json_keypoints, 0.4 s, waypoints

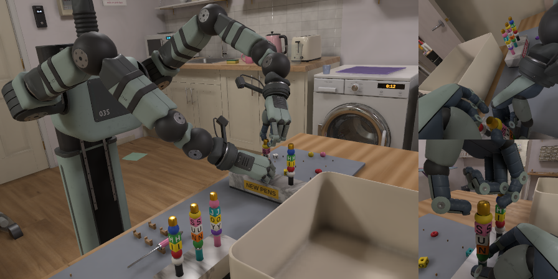R 605 107 67, -6 74 -67, 100 8 0, 2, tips 13 28 104, 14 47 105, 6 37 56, -8 35 50. L 606 102 142, -18 -20 -96, -77 64 1, 16, tips 14 -19 90, 14 -59 91, 6 -36 62, -8 -34 55. Base. Camera 1003 -509 410, -65 69 -32, 74 67 -8
{"right": {"points": [612.2, 17.6, 146.5, 594.4, 105.9, 66.5, 616.1, 107.7, 66.6], "thumb": [12.7, 27.7, 104.3], "index": [13.5, 47.2, 105.3], "middle": [5.7, 37.0, 56.5], "ring": [-8.3, 34.9, 50.0]}, "left": {"points": [627.6, 126.3, 257.3, 592.2, 113.8, 141.9, 620.3, 90.6, 141.6], "thumb": [14.3, -18.9, 90.2], "index": [13.9, -59.5, 91.5], "middle": [5.7, -36.3, 61.8], "ring": [-8.3, -33.7, 55.4]}, "base": [0.0, 0.0, 0.000]}

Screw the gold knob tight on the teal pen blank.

{"right": {"points": [612.1, 16.7, 146.7, 595.2, 105.2, 66.8, 615.1, 106.8, 66.8], "thumb": [11.9, 31.8, 103.1], "index": [14.0, 43.7, 104.2], "middle": [5.7, 37.0, 55.8], "ring": [-8.3, 35.0, 49.8]}, "left": {"points": [602.6, 135.6, 258.2, 589.1, 102.0, 142.3, 625.2, 108.9, 141.9], "thumb": [14.2, -18.9, 90.2], "index": [14.4, -60.1, 91.9], "middle": [5.7, -36.2, 61.9], "ring": [-8.3, -33.7, 54.8]}}
